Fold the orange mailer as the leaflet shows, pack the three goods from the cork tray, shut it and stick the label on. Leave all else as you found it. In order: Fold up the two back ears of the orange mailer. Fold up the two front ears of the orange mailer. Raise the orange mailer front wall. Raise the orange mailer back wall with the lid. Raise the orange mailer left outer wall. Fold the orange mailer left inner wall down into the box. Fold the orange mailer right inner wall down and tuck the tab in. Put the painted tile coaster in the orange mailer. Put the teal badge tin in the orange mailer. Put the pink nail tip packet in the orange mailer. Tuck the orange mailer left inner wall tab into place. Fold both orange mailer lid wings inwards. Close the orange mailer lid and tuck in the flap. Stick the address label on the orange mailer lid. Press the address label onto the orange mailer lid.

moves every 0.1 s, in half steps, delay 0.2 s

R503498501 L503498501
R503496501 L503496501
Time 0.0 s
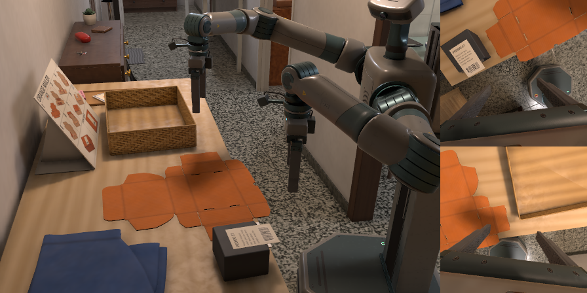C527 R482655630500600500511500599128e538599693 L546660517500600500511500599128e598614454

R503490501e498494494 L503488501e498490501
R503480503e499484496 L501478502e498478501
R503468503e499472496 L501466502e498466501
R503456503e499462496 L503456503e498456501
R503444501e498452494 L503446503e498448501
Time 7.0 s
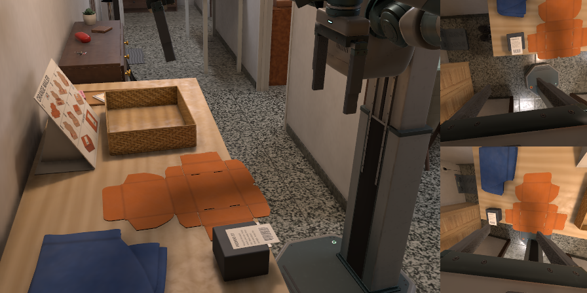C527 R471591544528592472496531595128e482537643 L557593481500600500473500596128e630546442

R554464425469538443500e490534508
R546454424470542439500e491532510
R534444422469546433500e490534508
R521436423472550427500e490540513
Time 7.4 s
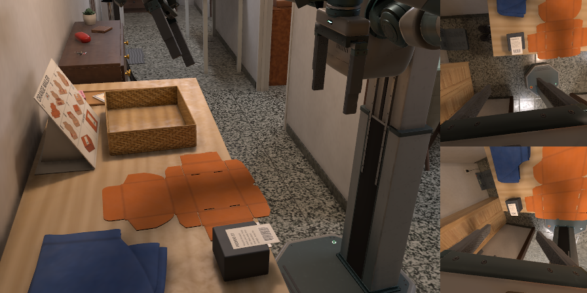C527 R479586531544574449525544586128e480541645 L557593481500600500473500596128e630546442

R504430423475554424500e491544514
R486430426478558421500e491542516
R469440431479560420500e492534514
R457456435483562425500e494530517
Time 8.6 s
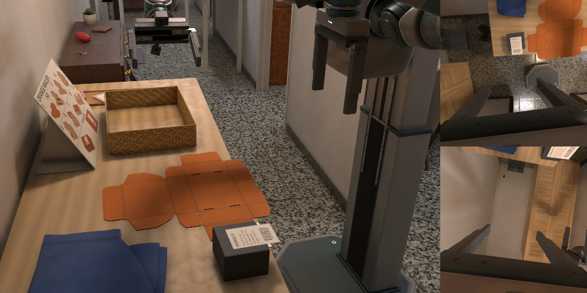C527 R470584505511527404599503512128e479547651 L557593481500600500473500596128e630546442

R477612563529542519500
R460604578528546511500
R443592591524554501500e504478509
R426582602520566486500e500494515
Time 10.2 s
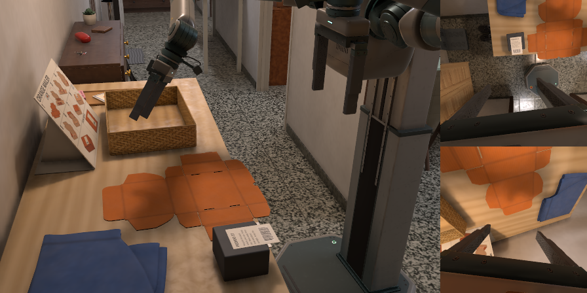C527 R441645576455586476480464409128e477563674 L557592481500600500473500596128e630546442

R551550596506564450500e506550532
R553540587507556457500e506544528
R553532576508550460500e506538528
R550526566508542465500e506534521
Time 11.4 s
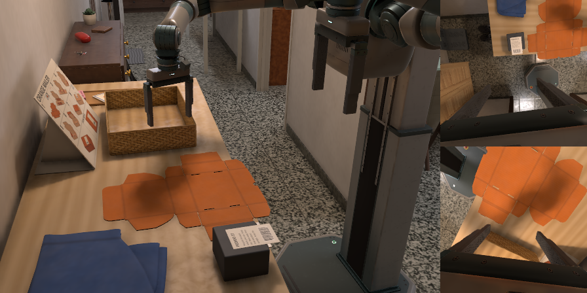C527 R460658604500600500417500445128e480578686 L557593481500600500473500596128e630546442

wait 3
R501498504
hold
hold
R501500504 L492520507500506500500
R501502504 L482546509500514500500e479510495
R501506504 L469582514500524500500
R501508502500502500495 L458606519500532500493
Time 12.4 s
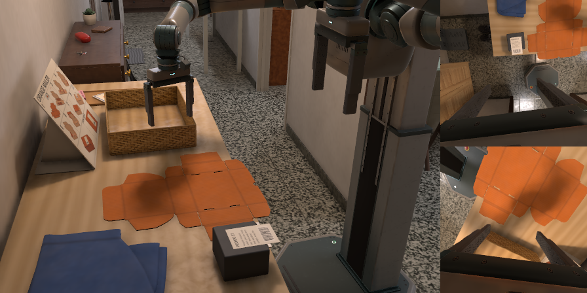C527 R460658604500600500417500445128e480578686 L557594481500600500474500597128e629546442

R501512502 L453622523500538500500
R501512502500500500491 L449628524501540502492
R501514504 L447630525501542502500
R503514503500500500493 L445628524499542503493e416490500
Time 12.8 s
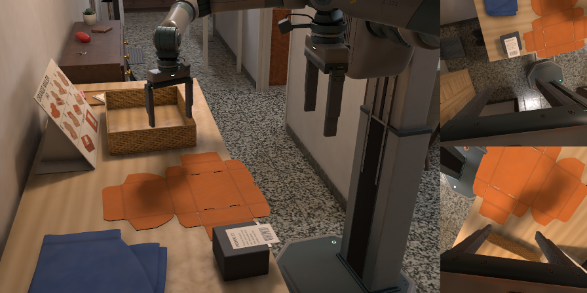C527 R460660604500600500416500445118e480579686 L550611484501600500492500600113e621547441

R503518501 L441624525499546503500e401486504
R503520501500500500492 L437616527499548503491e396502504
R501520502 L436604527501550502500e398524503
R501520502500500500490 L434590528501550504491e403540506
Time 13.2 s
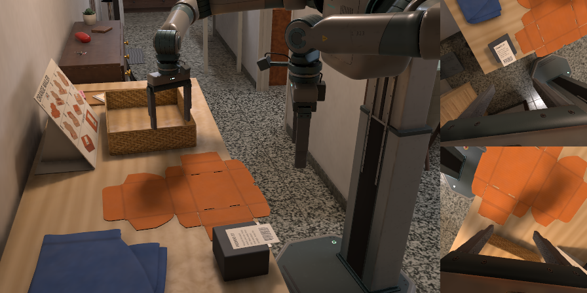C527 R460663604500600500416500445103e480581686 L541632487501600500516500599097e607546442

R501520502 L434574528501550504500e406536511
R503520503500500500491 L434558528501550504491
R503522503 L432542529501550502500
R501522504498500501490 L434532528501550502490
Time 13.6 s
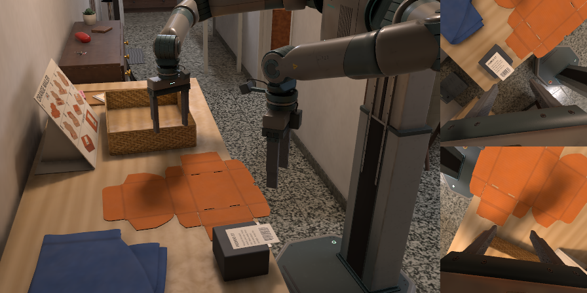C527 R460666604500600501416500445084e481583685 L530647492501600500542500591079e591551443

R501522504 L432522529499550503500
R501522504498500501490 L434516528499550503491
R501520502500500500500 L434512528499550503500
R503522501500500500490 L436512527501550502491
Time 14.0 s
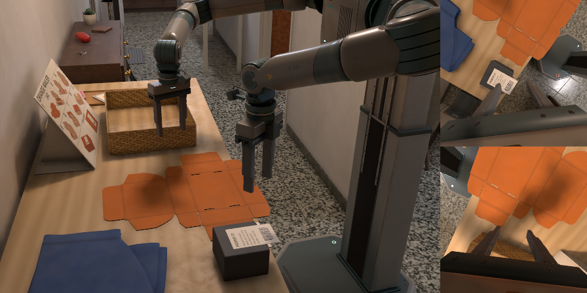C527 R460670604500600500416500445064e481585685 L519653496501600500566500575060e578552447

R503522501 L436512527501550502500
R503522501500500500491 L434512528501550502491e426500535
R501520502 L434512528500550500500e425502538
R501520502500500500490 L434512528500548500490
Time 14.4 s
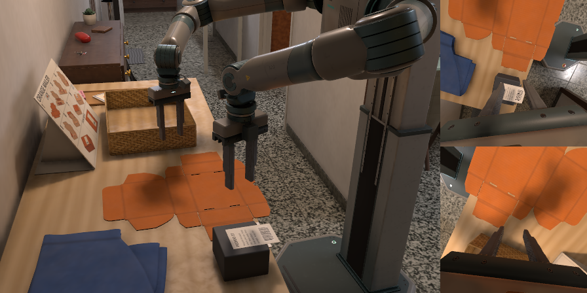C527 R460675604500600500416500445045e481587685 L507655501500600500586500550042e567553452

R501520502 L434512528500548500500
R503520501500500500491 L434512528499550503491
R503518501 L436512527499550503500
R503518501500500500492 L436516527499550503491
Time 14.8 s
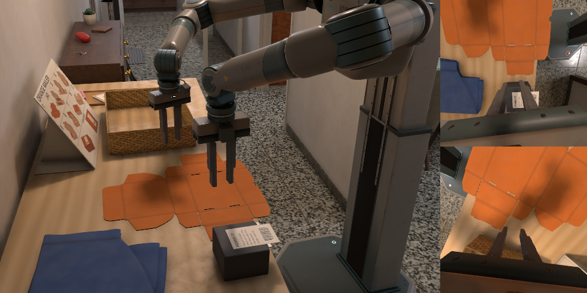C527 R460678604500600500416500445026e482589684 L498657505501600500596499528023e557554458

R503516501 L435530526501548502500
R503514501498500501493 L440554523501546502493e440540543
R501512502 L455584517501534502500e445554541
R501510502500500500489e501504497 L475608512501520502495e456566535
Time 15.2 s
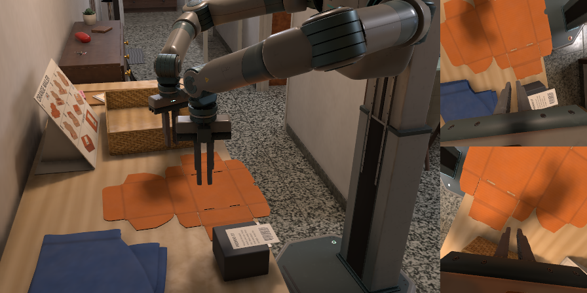C527 R460681604500600500416501445011e482591684 L487661510501600500600499501004e548558465

R503510501e499504492 L490610506
R502506499 L499594503
L502560499
R503500501
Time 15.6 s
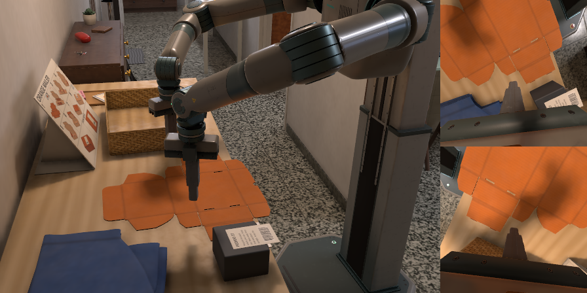C527 R460683605500600500416500445000e482591683 L482677512501600500599499488000e542567470

L503508501498500501500
hold
hold
hold
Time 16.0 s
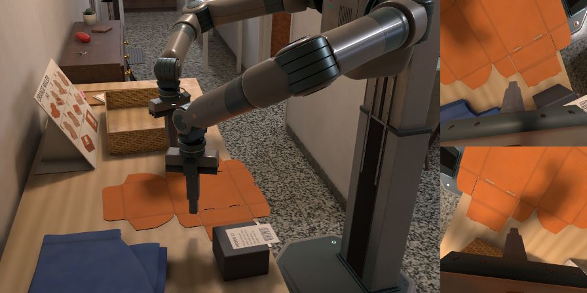C527 R460683604500600500416501445000e482591683 L482683512500600500599500488000e541570470

hold
hold
R504498499 L504496500
hold
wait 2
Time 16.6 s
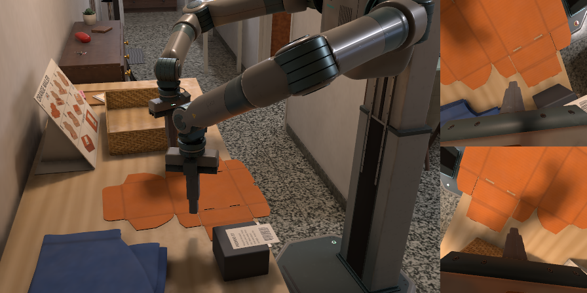C527 R460683604500600500416501445000e482591683 L482683512500600500599500488000e541570470

hold
R502516499 L502516499
R502536499 L503536497
R503552497 L504554494
R501558497 L506560493
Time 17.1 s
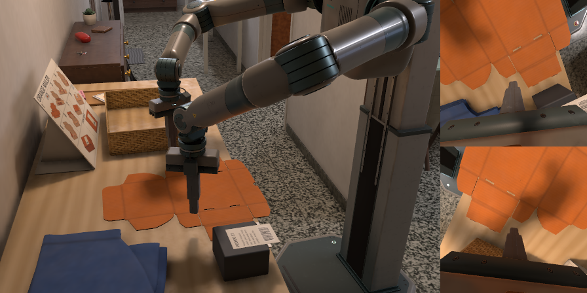C527 R460684604500600500416501445000e482593682 L482684511500600500599500488000e541571470

R501552497499498503500 L504552494
R502544499 L505544496
R502536499 L502536499
R502530499 L503532501e494522511
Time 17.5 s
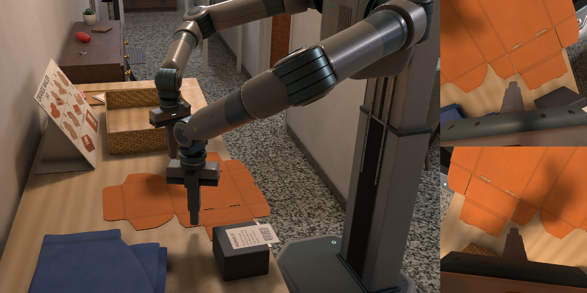C527 R460694604500600500417501445000e483598680 L483693510501600500599499488000e541577472

R503522501 L503522501e490514513
hold
hold
hold
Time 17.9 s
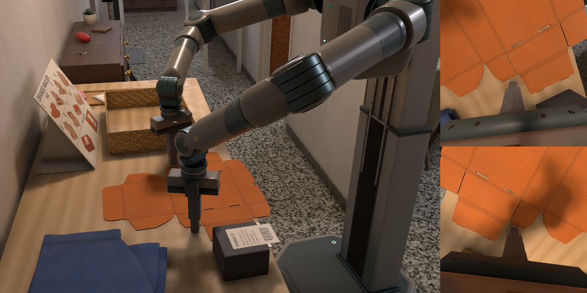C527 R460698603500600500417500444000e484600679 L483698510500600500599500488000e540580473

hold
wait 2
R501500497 L498498507
R500500494 L496498512
R501500491 L495498515
